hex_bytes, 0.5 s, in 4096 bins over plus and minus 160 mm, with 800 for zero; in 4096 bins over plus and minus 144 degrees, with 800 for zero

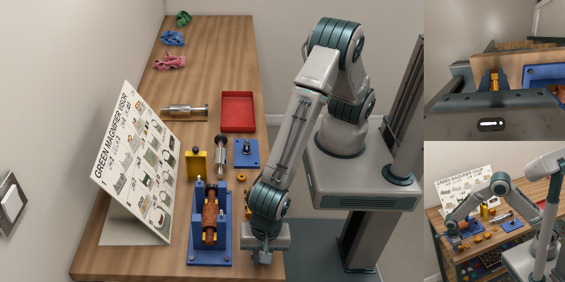R 110 792 480, 0 100 -1, -100 0 4, 16. Base. Camera 1684, -1 65 76, 100 2 0

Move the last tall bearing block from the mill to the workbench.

8067FE8127FA7FE800B8E800800800
